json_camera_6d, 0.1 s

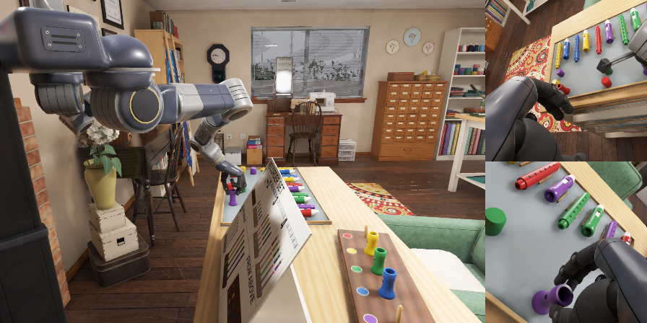R -36 115 1133, 1 96 28, 99 -5 15, 20, tips 15 27 125, 24 62 126, 7 62 126, -10 40 65, -21 39 59. L -295 -166 1139, 1 96 29, -90 13 -42, 49, tips 15 -15 124, 24 -79 125, 6 -79 125, -10 -40 66, -22 -39 59. Base. Camera 496, -1 -96 -29
{"right": {"position": [-0.036, 0.115, 1.133], "rotation": [-0.156, -0.279, 0.948, 0.988, -0.052, 0.147], "gripper": 0.020, "thumb": [0.015, 0.027, 0.125], "index": [0.024, 0.062, 0.126], "middle": [0.007, 0.062, 0.126], "ring": [-0.010, 0.040, 0.065], "little": [-0.021, 0.039, 0.059]}, "left": {"position": [-0.295, -0.166, 1.139], "rotation": [0.437, 0.255, -0.862, -0.899, 0.134, -0.416], "gripper": 0.049, "thumb": [0.015, -0.015, 0.124], "index": [0.024, -0.079, 0.125], "middle": [0.006, -0.079, 0.125], "ring": [-0.010, -0.040, 0.066], "little": [-0.022, -0.039, 0.059]}, "base": [0.000, 0.000, 0.000]}

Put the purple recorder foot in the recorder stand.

{"right": {"position": [-0.036, 0.112, 1.132], "rotation": [-0.156, -0.279, 0.948, 0.988, -0.052, 0.147], "gripper": 0.004, "thumb": [0.017, 0.041, 0.121], "index": [0.023, 0.058, 0.124], "middle": [0.006, 0.054, 0.123], "ring": [-0.010, 0.040, 0.063], "little": [-0.021, 0.039, 0.057]}, "left": {"position": [-0.295, -0.166, 1.139], "rotation": [0.437, 0.255, -0.862, -0.899, 0.134, -0.416], "gripper": 0.050, "thumb": [0.015, -0.015, 0.124], "index": [0.024, -0.080, 0.125], "middle": [0.007, -0.079, 0.125], "ring": [-0.010, -0.040, 0.066], "little": [-0.021, -0.039, 0.059]}, "base": [0.000, 0.000, 0.000]}
